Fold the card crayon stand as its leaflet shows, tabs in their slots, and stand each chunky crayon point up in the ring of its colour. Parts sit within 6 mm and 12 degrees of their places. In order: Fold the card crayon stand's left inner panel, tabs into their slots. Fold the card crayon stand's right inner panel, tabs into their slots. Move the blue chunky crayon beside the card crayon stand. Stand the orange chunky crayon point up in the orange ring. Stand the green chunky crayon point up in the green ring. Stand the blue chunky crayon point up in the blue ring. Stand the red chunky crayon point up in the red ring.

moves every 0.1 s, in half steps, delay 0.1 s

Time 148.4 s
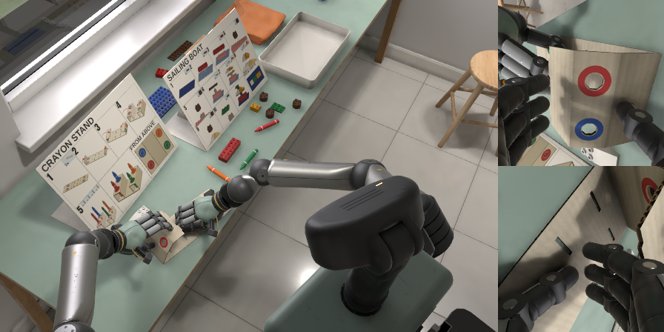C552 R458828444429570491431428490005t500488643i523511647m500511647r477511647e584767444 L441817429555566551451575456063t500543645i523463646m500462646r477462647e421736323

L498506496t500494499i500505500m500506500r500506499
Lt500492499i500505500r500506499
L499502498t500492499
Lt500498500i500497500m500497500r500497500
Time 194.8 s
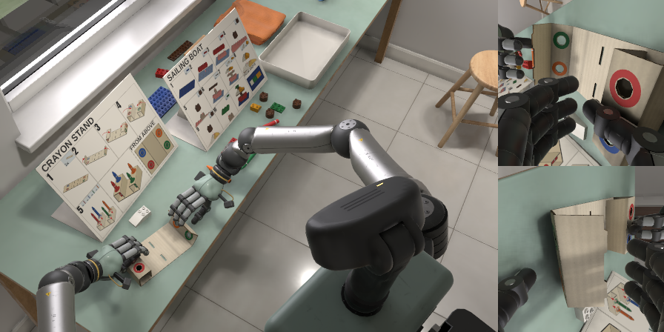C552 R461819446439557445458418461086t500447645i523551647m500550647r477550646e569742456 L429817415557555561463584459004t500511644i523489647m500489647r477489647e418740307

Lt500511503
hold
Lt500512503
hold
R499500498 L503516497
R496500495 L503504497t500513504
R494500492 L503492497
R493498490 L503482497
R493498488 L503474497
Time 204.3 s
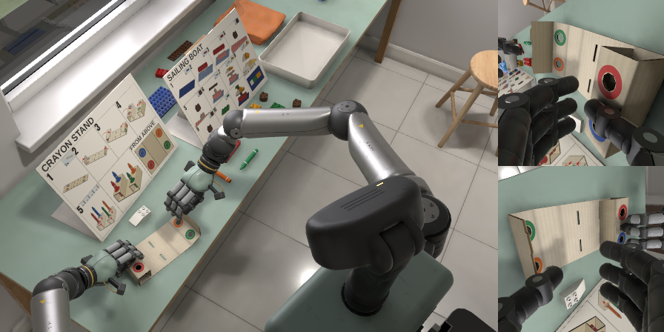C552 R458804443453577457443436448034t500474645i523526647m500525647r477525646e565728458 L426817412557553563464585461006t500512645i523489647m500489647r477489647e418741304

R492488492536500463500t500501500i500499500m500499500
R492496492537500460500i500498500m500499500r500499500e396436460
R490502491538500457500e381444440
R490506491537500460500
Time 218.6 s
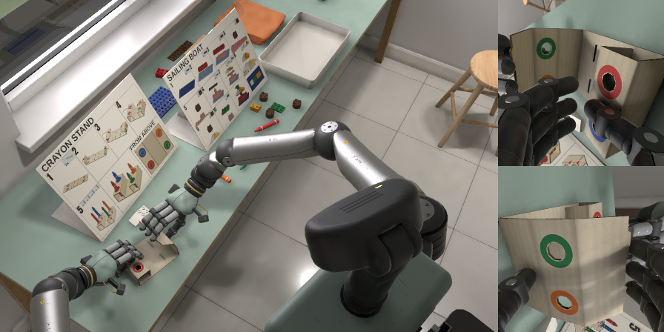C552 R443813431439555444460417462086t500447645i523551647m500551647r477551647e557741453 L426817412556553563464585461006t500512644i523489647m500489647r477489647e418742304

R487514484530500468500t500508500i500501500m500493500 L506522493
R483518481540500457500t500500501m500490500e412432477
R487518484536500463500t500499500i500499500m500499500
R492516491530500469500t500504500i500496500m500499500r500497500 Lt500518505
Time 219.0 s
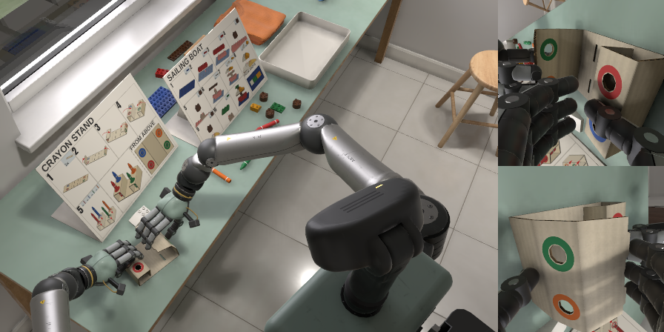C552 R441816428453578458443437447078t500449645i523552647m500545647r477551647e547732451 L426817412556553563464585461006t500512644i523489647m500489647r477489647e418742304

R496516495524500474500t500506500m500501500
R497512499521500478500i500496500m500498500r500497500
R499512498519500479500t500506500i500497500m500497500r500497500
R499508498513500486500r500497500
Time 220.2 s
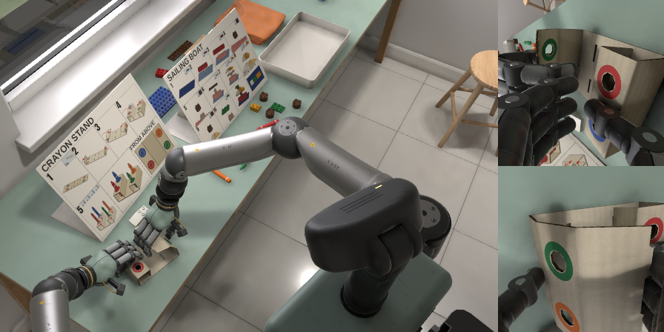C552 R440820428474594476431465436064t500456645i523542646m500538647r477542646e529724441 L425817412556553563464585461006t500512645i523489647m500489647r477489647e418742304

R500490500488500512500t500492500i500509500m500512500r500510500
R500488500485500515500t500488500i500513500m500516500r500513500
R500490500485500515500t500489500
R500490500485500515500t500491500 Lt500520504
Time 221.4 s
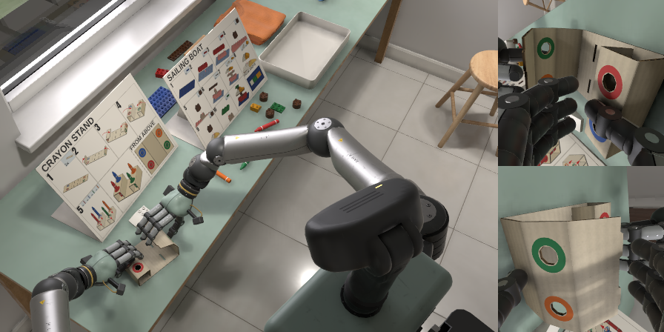C552 R442814429444564447453423457098t500439644i523555647m500555647r477555646e552737453 L426817412556553563464585461006t500513644i523489647m500489647r477489647e418742304

R503496503491500510500t500506501
Rt500506501 L507522495t500520505
hold
Rt500506501
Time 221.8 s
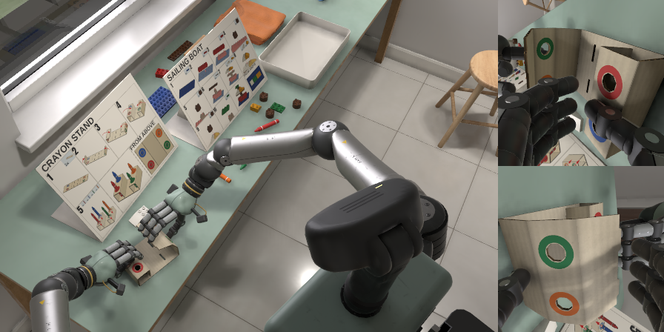C552 R443813430440557444458418461096t500441645i523555647m500555647r477555646e556740453 L425817412556553563464585461006t500513644i523489647m500489647r477489647e418742304

L507522495
Rt500506501
hold
L507522495t500519505
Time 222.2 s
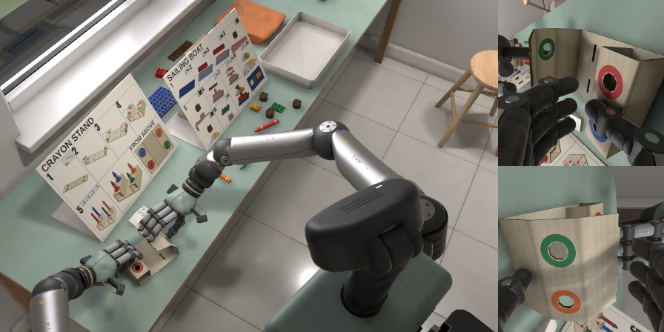C552 R443813430440557444458418461094t500443645i523555647m500555647r477555646e556740453 L425817412556553563464585461007t500513645i523489647m500489647r477489647e418742304

Rt500503500i500498500m500499500r500498500
R503502503497500503500t500501500i500494500m500495500r500494500
R507504506495500504500t500500499i500491500m500492500r500491500
R507506506495500504500t500501500i500489500m500489500r500489500
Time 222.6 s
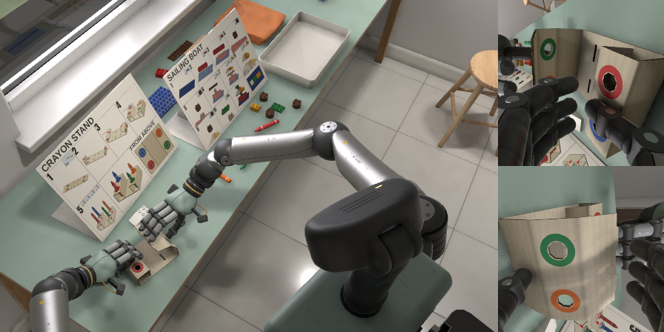C552 R443813430439556444459417462092t500443645i523551646m500552647r477551646e556741453 L425817412556553563464585461007t500513645i523489647m500489647r477489647e418742304

R504506505493500505500t500501500i500489500m500489500r500489500 Lt500518504
R503506503495500504500i500489500m500488500r500489500
R503508503497500503500t500506501i500501500m500501500r500501500
R503508501497500503500t500508501i500503500m500503500r500502500
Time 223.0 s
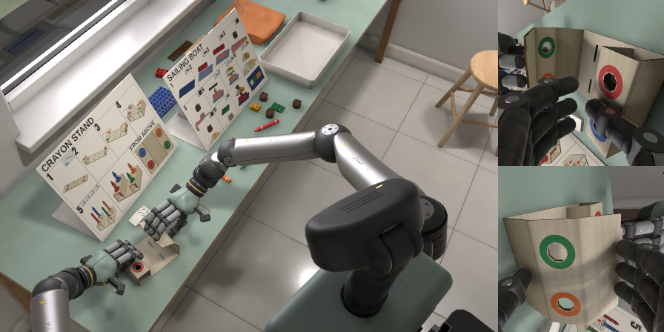C552 R444814431438552442462415464079t500443645i523539646m500539647r477539646e558743453 L425817412556553563464585461007t500513645i523489647m500489647r477489647e418742304

R503508501t500512500i500498500m500499500r500498500
R503506501t500510500i500496500
R503506501 Lt500517504
R500504500499500503500t500507500i500496500m500496500r500496500
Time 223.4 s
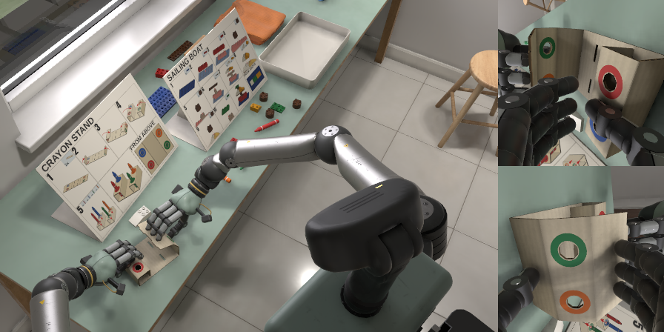C552 R445816432437551441462414465071t500451645i523539647m500540647r477539647e558744453 L425817412556553563464585461007t500513645i523489647m500489647r477489647e418742304

Rt500507500r500496500
Ri500497500m500497500
R500500500t500506500i500497500m500497500r500497500
Rt500506500i500497500m500497500r500497500
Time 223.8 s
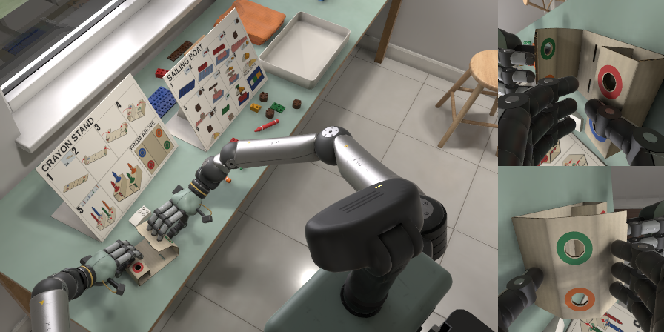C552 R445816432437550441463414466064t500455645i523535647m500536647r477535647e558745452 L425817412556553563464585461007t500513645i523489647m500489647r477489647e418742304

Rt500506500i500497500r500497500
R498500496503500497500t500506500i500497500m500497500r500497500 Lt500517504
R495500493509500490500t500507499i500497499r500497499
R492502491513500486500i500497499m500497499r500497499 Lt500517503
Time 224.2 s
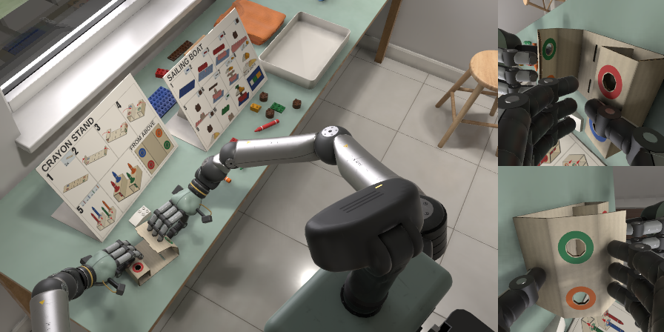C552 R445817432438553442461415464059t500457645i523533647m500533647r477533647e558744452 L425817412556553563464585461007t500513645i523489647m500489647r477489647e418742304

R492502491516500482500t500506500i500497500r500497500
R492502491519500479500t500506500i500497500m500497500r500497500
R492504491521500478500m500498500r500497500
R492504492518500481500t500505500i500497500m500498500r500496500
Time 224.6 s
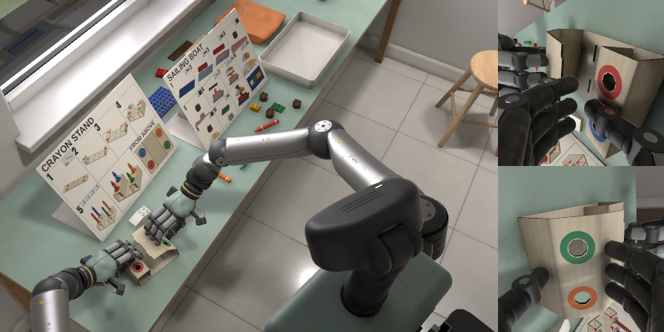C552 R443817431446568450450426454053t500460645i523530646m500531646r477530646e553739452 L425817412556553563464585461006t500512645i523489647m500489647r477489647e418742304

R496502495510500489500t500504500i500498500r500497500
Rt500502500m500499500r500498500
Ri500499500r500499500
Rt500501500
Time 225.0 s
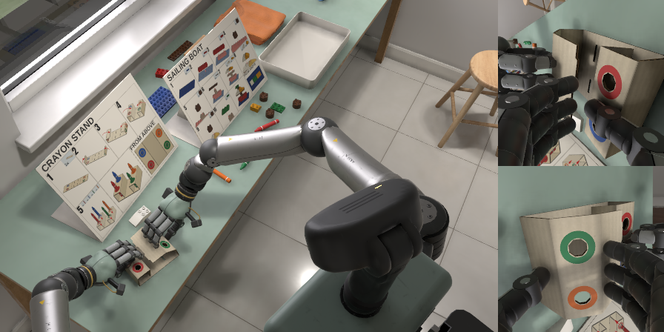C552 R442818430451574455445433449051t500461645i523529646m500530646r477530647e548735451 L425817412556553563464585461006t500512645i523489647m500489647r477489647e418742304

Ri500500501r500499500 Lt500518504
hold
hold
Ri500500499
Ri500499499
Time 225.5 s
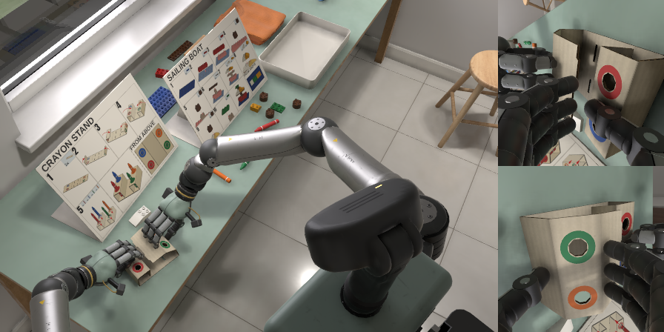C552 R442818430451574455445433449051t500460645i523530647m500530646r477530647e548735451 L425817412556553563464585461006t500512645i523489647m500489647r477489647e418742304

Ri500500499
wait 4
R498502496509500492500
R496506495518500481500
R495508493522500475500
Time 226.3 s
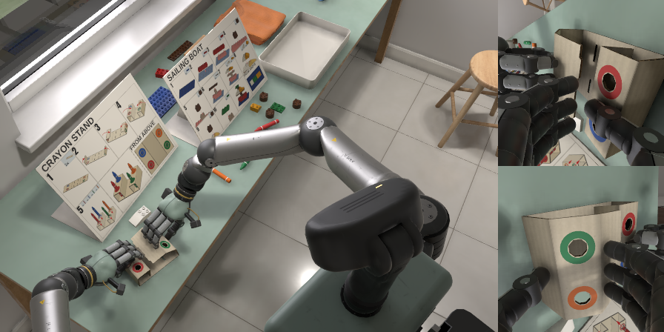C552 R442818430454578458443438447051t500461645i523530646m500530646r477529647e547734451 L425817412556553563464585461006t500513645i523489647m500489647r477489647e418742304

R496508495524500474500
R497508497524500474500
R497510497524500474500r500499499
R498510496523500477500
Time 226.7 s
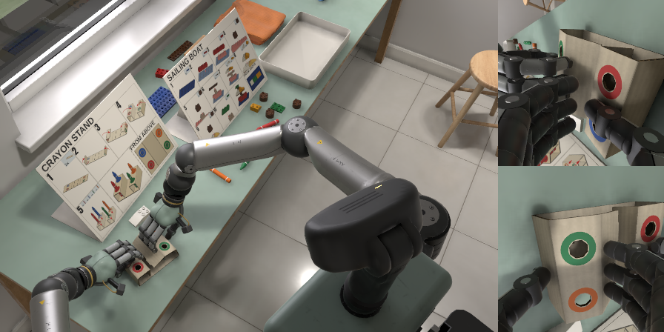C552 R441820429470591472433459438051t500461645i523530646m500530646r477529647e535728445 L425817412556553563464585461006t500513645i523489647m500489647r477489647e418742304

R498508496521500478500
R499506498513500486500
R500502500r500500501
hold
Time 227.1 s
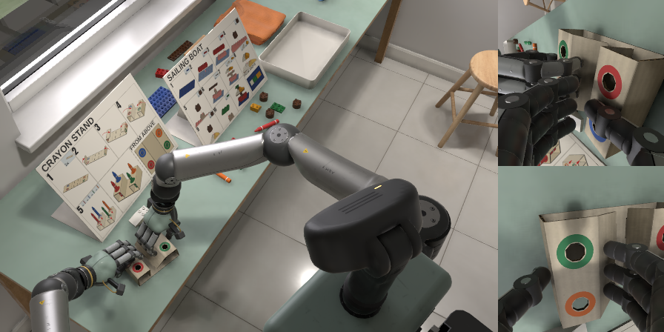C552 R441822428482597483429476434050t500461645i523530646m500530646r477529646e524724436 L425817412557553563464585461006t500512645i523489647m500489647r477489647e418742304

R503500501r500499501 Lt500519505
hold
Rr500499501
R500500500501500497500r500500501
R500500500506500493500 Lt500518504
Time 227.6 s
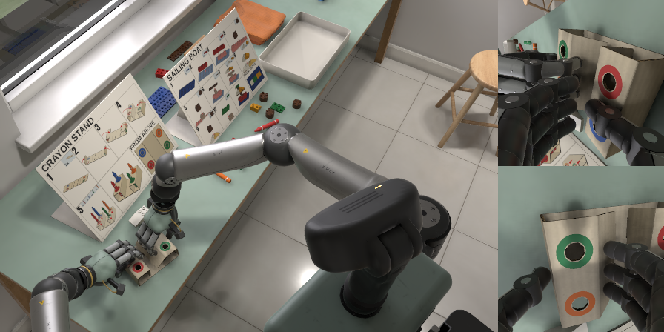C552 R441822429482597484429476434050t500461645i523530646m500530646r477529647e523724436 L425817412556553563464585461007t500513645i523489647m500489647r477489647e418742304

R500500500509500492500r500501500
R500498500509500490500r500501499
R503498501508500492500r500502499
R503500501505500496500r500502499
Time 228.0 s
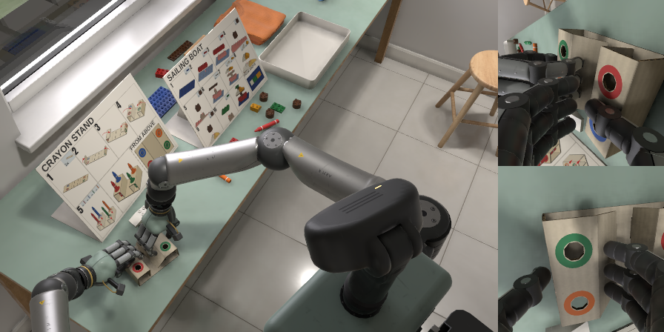C552 R441822429488599489428483433050t500461645i523530646m500530646r477530647e519723431 L425817412556553563464585461007t500513645i523489647m500489647r477489647e418742304

Rr500500499
Ri500499501r500499500 Lt500518503
Rm500499501
Ri500498501
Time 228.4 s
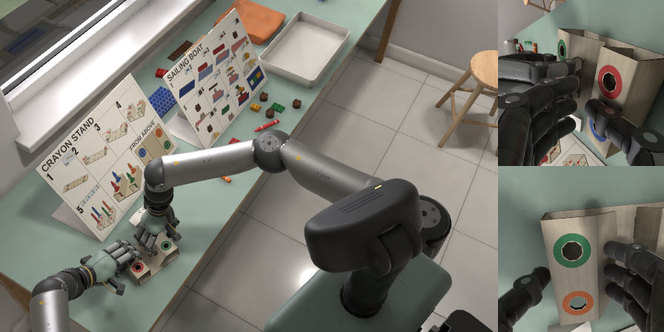C552 R441822429490599491427486433050t500461645i523530646m500530646r477531646e518723430 L425817412556553563464585461007t500513645i523489647m500489647r477489647e418742304

Rr500499500
R504500500
R505500502
Ri500500499m500500499
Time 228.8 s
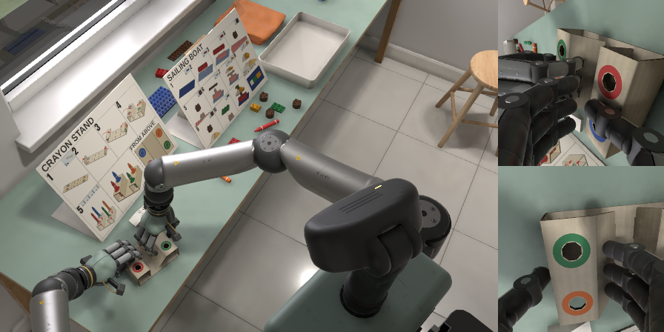C552 R441822429490599491427486433050t500461645i523529647m500529647r477530647e518723430 L425817412556553563464585461006t500513645i523489647m500489647r477489647e418742304

Ri500501499
Ri500503499m500501499
Ri500503499m500501499
Ri500494500m500494500r500495500
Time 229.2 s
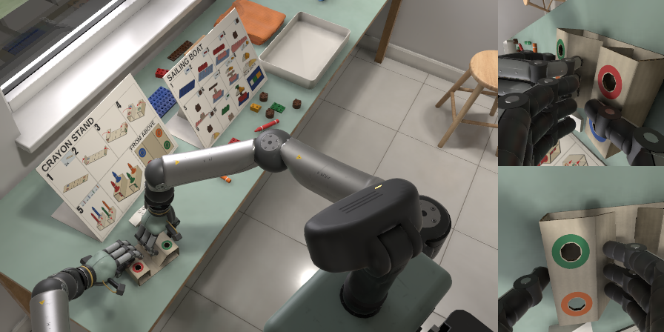C552 R442822429490599491427486433050t500461645i523530646m500529646r477530646e518723430 L425817412556553563464585461006t500513645i523489647m500489647r477489647e418742304

Ri500495501m500496501r500495501
Rr500496501
Ri500495500m500496501r500496501 Lt500519504
Ri500494500m500496501r500495500
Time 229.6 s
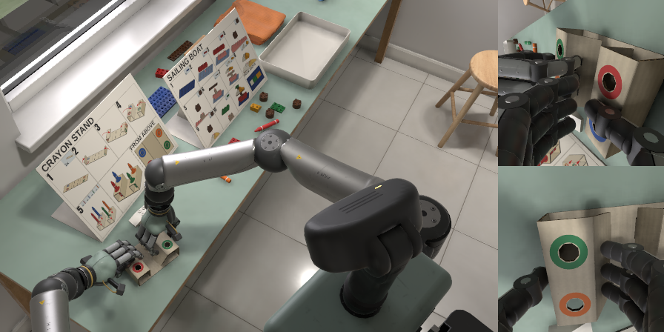C552 R442822429490599491427486433047t500461645i523527647m500527647r477527647e518723430 L425817412556553563464585461006t500513645i523489647m500489647r477489647e418742304

Ri500494500m500495501r500493500
Ri500493499m500494499r500492498
Ri500492499m500492498r500492498
hold
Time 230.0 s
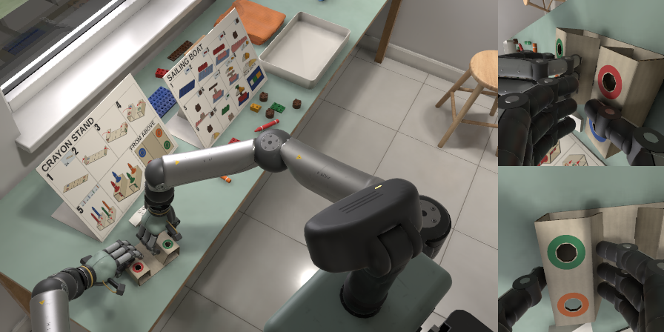C552 R442822429490599491427486433044t500460645i523522647m500522648r477522648e518723430 L425817412556553563464585461006t500513645i523489647m500489647r477489647e418742304

hold
hold
hold
Ri500495500m500495500r500495500
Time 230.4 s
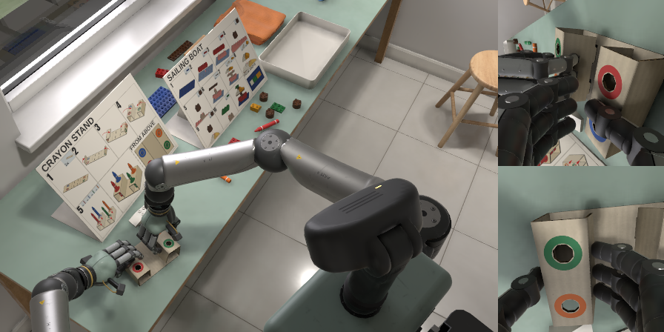C552 R442822429490599491427486433041t500459645i523518647m500518646r477518646e518723430 L425817412556553563464585461006t500513645i523489647m500489647r477489647e418742304

Rm500496501r500496501
Ri500495500
Ri500494499m500495500r500495500
Ri500493498m500494499r500494499
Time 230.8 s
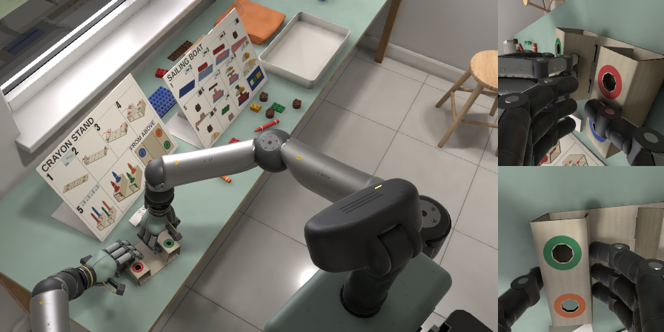C552 R442822429490599491427486433040t500458645i523516648m500516648r477516648e518723430 L425817412556553563464585461006t500513645i523489647m500489647r477489647e418742304

Rm500493498r500494498
Lt500519505
hold
hold
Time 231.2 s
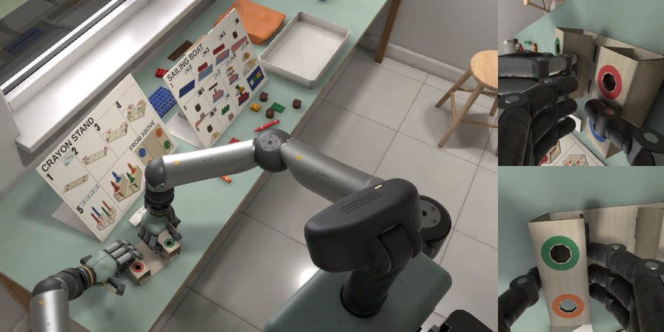C552 R442822429490599491427486433038t500457645i523513647m500513647r477513647e518723430 L425817412556553563464585461006t500513645i523489647m500489647r477489647e418742304

Lt500519504
hold
R500500500
R497500497
R495500493
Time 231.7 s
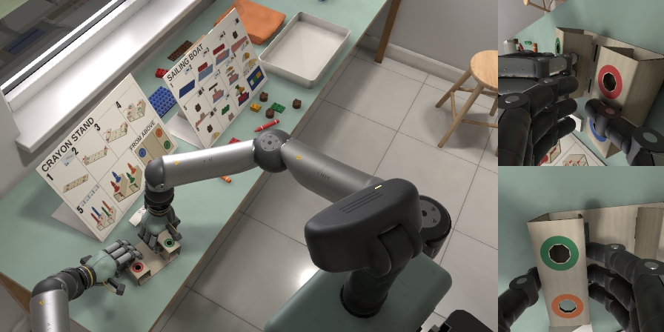C552 R441822429490599491427486433037t500457645i523512647m500512647r477512647e518723430 L425817412556553563464585461007t500513645i523489647m500489647r477489647e418742304

R494500492
R495500493
hold
hold
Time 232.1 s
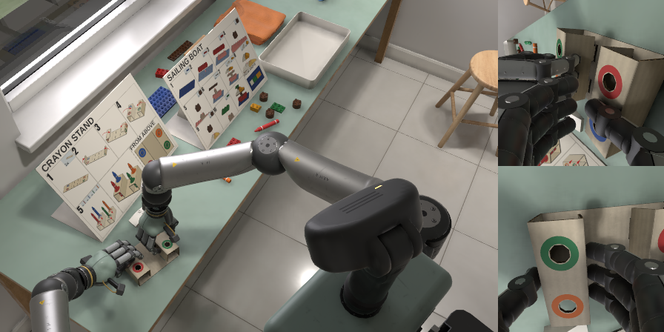C552 R440822428490599491427486433039t500455645i523512647m500512647r477512647e517723429 L425817412556553563464585461007t500513645i523489647m500489647r477489647e418742304

Lt500518503
R499502498
R498504496
hold
R499506498i500504500m500504500r500504500
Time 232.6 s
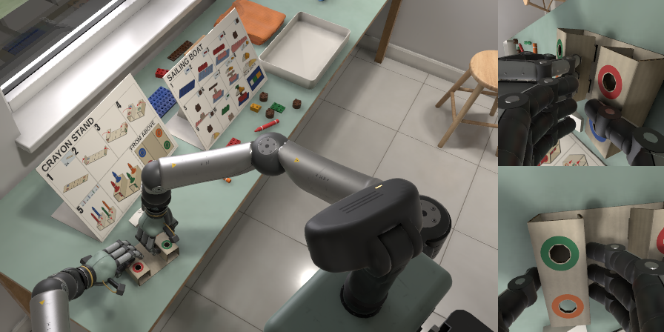C552 R440822427490599491427486433039t500455645i523512647m500512647r477512647e516723428 L425817412556553563464585461006t500513645i523489647m500489647r477489647e418742304

R499506498i500504499m500504499r500504499
R499508498i500504499m500504499r500504499
Ri500502499m500502499r500502499
R502508499i500499499m500500499r500499499
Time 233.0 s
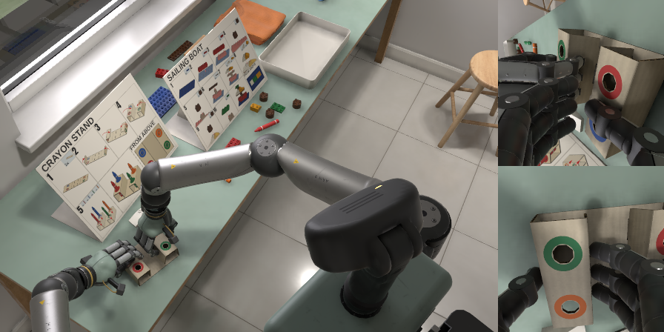C552 R440822427490599491427487433043t500456645i523517646m500517647r477517646e516724427 L425817412556553563464585461006t500513645i523489647m500489647r477489647e418742304

R502508499i500495500m500496500r500496500
R503508501
hold
Rm500496500r500496500
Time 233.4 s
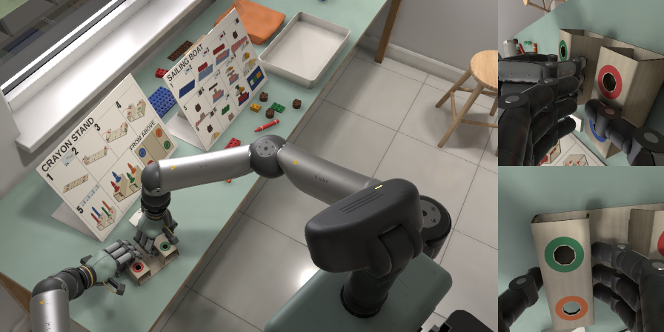C552 R439823427490599491427486433043t500457645i523517647m500517647r477517647e516724427 L425817412556553563464585461007t500513645i523489647m500489647r477489647e418742304

Ri500495499m500494499r500494499
Ri500494499m500494499
Ri500494499m500493498r500493499
Ri500494499
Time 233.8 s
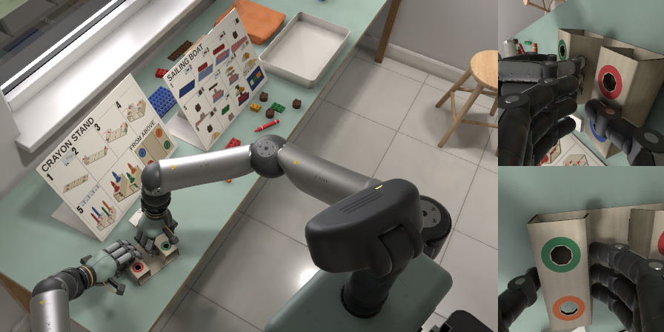C552 R440823427490599491427486433042t500455645i523515647m500515647r477515647e516724427 L425817412556553563464585461007t500513645i523489647m500489647r477489647e418742304

Rm500494498r500494498
hold
hold
R503504501 Lt500519504
